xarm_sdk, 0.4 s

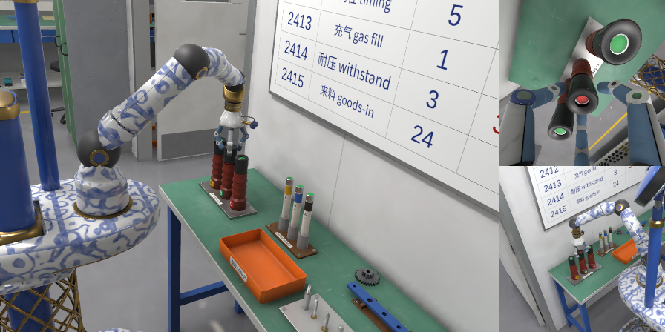R 542 165 208, 0 -1 -100, -100 1 0, 54, tips 0 -35 146, 31 17 146, -31 17 146. Base. Camera -131 -1100 835, 46 77 -43, 87 -48 8
arm.set_servo_cartesian([542.5, 165.0, 207.8, 179.8, -0.5, -90.4])
arm.set_gripper_position(325)
arm.move_thumb(0.0, -34.8, 146.1)
arm.move_index(30.6, 17.4, 146.2)
arm.move_middle(-31.0, 17.4, 146.4)
base.move(0.0, 0.0, 0.0)

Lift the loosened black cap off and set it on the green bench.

arm.set_servo_cartesian([542.7, 164.5, 208.0, 180.1, -0.3, -139.9])
arm.set_gripper_position(327)
arm.move_thumb(0.0, -35.3, 146.1)
arm.move_index(30.4, 17.1, 145.8)
arm.move_middle(-31.4, 18.0, 146.3)
base.move(0.1, -0.1, 0.0)
